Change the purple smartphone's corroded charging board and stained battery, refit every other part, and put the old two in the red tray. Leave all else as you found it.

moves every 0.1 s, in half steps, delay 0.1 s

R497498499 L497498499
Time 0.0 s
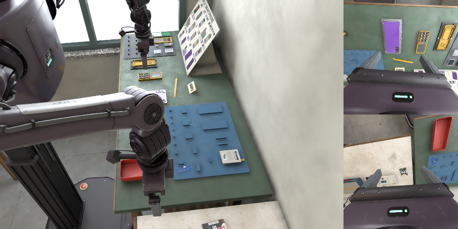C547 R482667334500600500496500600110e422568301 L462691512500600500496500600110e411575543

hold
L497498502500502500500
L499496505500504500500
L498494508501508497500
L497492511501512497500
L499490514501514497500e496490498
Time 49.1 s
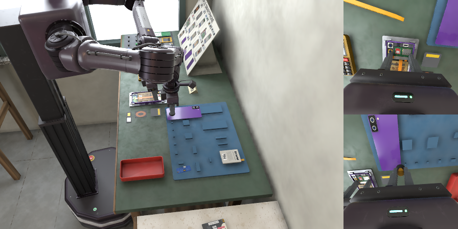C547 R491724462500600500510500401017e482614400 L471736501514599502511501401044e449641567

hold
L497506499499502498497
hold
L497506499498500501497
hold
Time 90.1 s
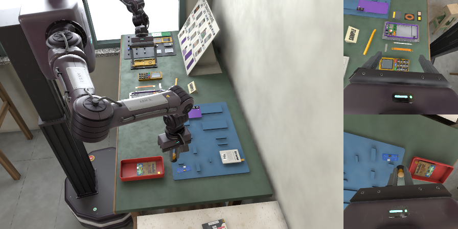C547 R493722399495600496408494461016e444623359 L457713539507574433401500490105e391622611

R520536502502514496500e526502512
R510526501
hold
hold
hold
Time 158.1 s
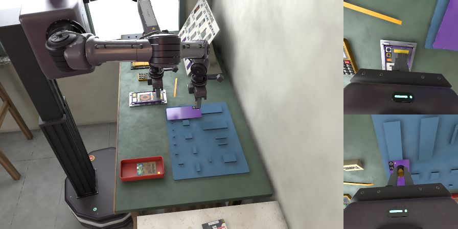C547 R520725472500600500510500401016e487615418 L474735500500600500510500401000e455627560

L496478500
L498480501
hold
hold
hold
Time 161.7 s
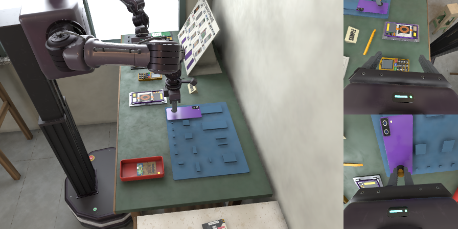C547 R493730472500600497509497400016e486618413 L457713538507574433401500490105e392621611

R498520497
R498512497
hold
hold
hold
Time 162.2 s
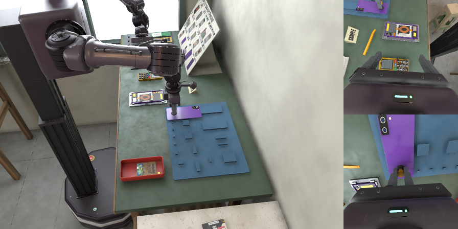C547 R493734472500600497509497400016e486620414 L457713538507574433401500490105e392621611

R487474501
R468446510e499466498
R439454522
R413480533
R401494538500498500500 L497498499
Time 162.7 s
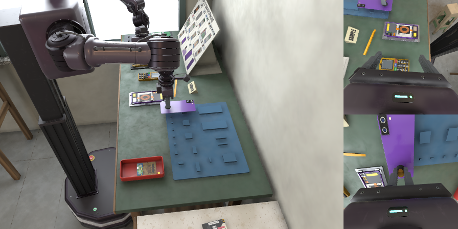C547 R484726475500600497509497400016e486616415 L457714538507574433401500490105e392621611

R401498541
R402500539
R405502536
R416514531500498500500e497520569
R435524525e491526563
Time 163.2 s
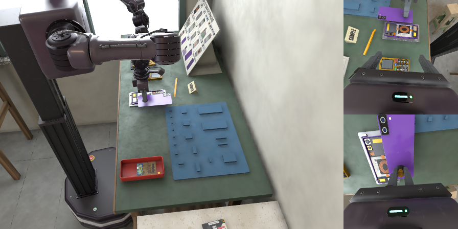C547 R457727487501600497510497401016e487621430 L457713538507574433401500490105e392621611

R465518512
R488506500
hold
hold
hold
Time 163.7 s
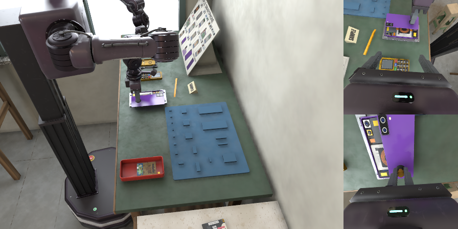C547 R450730489501600497511497401016e486625438 L457713538507574433401500490105e392621611

hold
hold
R501500497
hold
hold
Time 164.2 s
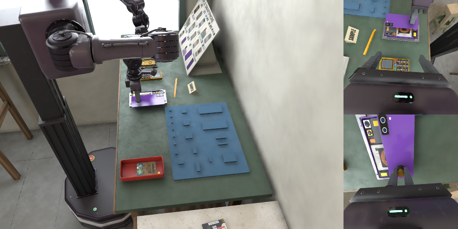C547 R451730489501600497511497401016e486625438 L457713538507574433401500490105e392621611

hold
hold
R497500518
R494502536
R491502543
R492502542
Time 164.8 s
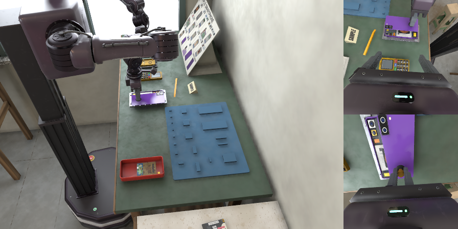C547 R450730493500600497510497401016e486626442 L457713538507574433401500490105e392621611

R495504524
R498506504
R500512496
R500518496500500500500
R499512498490500499500
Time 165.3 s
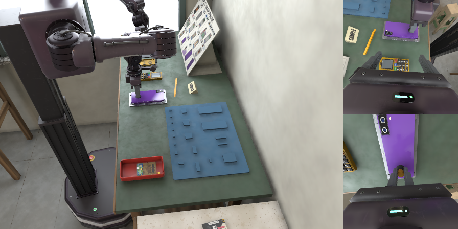C547 R450732499500600497511497401016e484628447 L457713538507574433401500490105e392621611

R499512498477502497500
R499512498472502496500
R499512498472500496500e467496573
R499512498473500498500e462486576
R499510498475500496500e462496565
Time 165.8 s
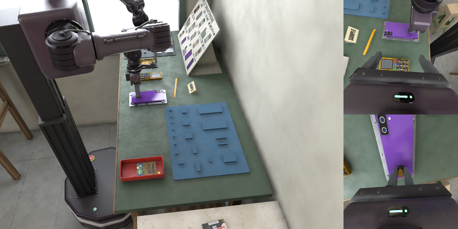C547 R449732500502598478510478403017e479628460 L457713538507574433401500490105e392621611

R498510497485500498500
R500508496
R500490496e499484505
R500472496e500462507
R498474497e498468504
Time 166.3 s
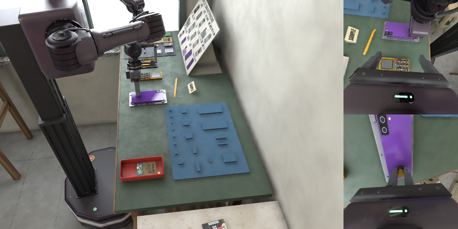C547 R450731500503594466510466406017e474625469 L457714538507574433401500490105e392621611

R496488498
hold
R498498497
R500498493503500501500
R503494477513500502500
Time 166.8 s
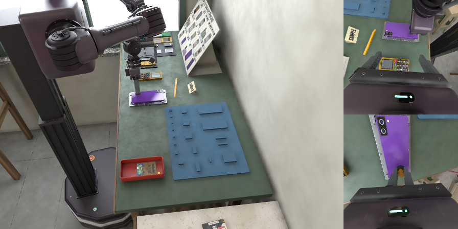C547 R449728500503594466510466406017e474621470 L457713538507574433401500490105e392621611

R508490458523500503500
R514492429522500501500
R519496407514500501500
R520500400511500503500
R518500398508500502500e522476389
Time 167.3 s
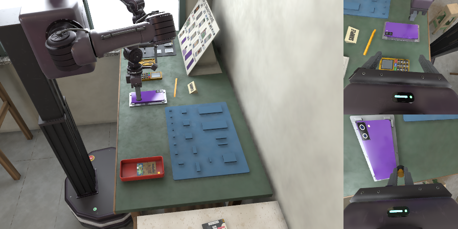C547 R453726485502598481510481402017e484617448 L457713538507574433401500490105e392621611

R518500398507500500500
R520498397509500499500e501490365
R520498397510500501500e484516333
R520500397508500502500e461524325
R520506397508502502500e438508334
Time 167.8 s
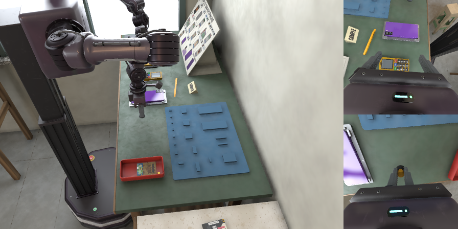C547 R458726458501600490510490401017e485614411 L457714539507574433401500490105e392621611

R517512408510502501500e427504357 Le506496499
R512538435506500499500e443526408
R506560464e466554451
R502546485e484542481 Le503498501
R500524496500500500524e495522496
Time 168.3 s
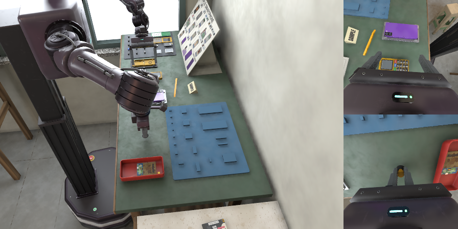C547 R462734437500600497510497401017e470622379 L457713538507574433401500490105e392620611

R499508498
hold
R497500499
hold
hold
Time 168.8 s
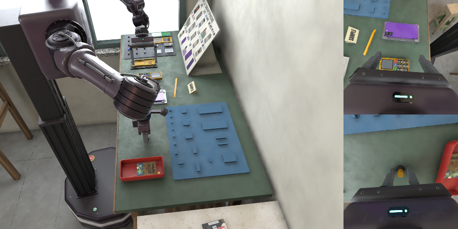C547 R462738436500600496510497401040e469625378 L457713538507574433401500490105e392621611

hold
hold
R497472499e487500482
R499446498e474498469
R499438498
R502434499500500500515
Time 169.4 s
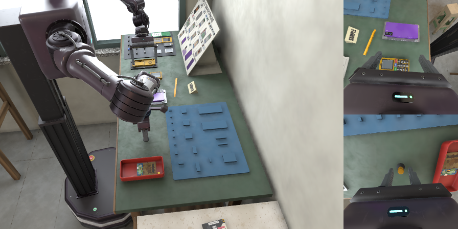C547 R463732436500600497510497401041e465624374 L457713538507574433401500490105e392621611

R514428501
R524426502500500500530
R529422501
R527426502
R514456501
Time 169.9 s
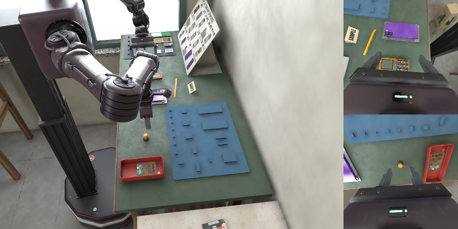C547 R468711437501600497510497401056e461618370 L457713538507574433401500490105e392621611

R503486501
hold
R499500498
hold
hold
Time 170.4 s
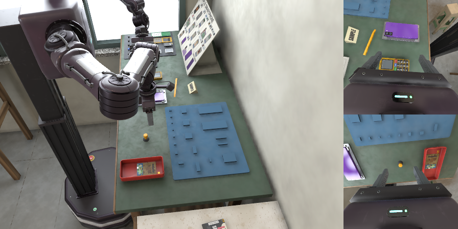C547 R470706437500600497510497401071e461616370 L457713538507574433401500490105e392621611

hold
hold
hold
hold
hold
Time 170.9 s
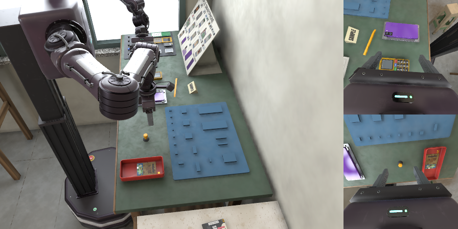C547 R470706437500600497510497401071e460616370 L457713538507574433401500490105e392621611

done
